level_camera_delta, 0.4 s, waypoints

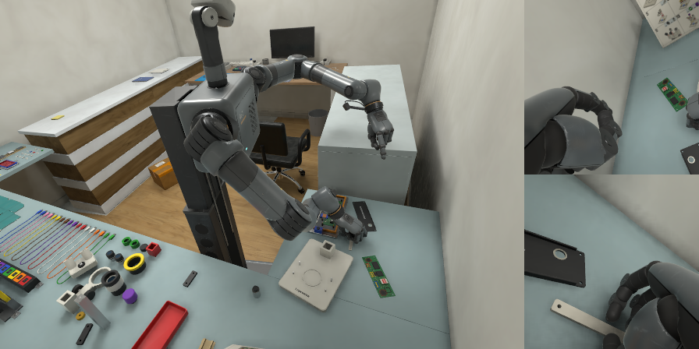R 254 877 728, 3 100 -1, 85 -3 -52, 3, tips 17 32 108, 25 61 109, 6 44 75, -13 40 67. L 366 563 881, 7 100 -6, -19 7 98, 0, tips 35 -77 94, 30 -110 121, 6 -40 64, -13 -37 59. Base. Camera 877, -7 58 81, 99 12 0

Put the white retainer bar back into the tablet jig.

R500500500500501501497t500505500i500494500m500500500r500500500 L500500500t500500500i500500500m500500500r500500500 B500500500
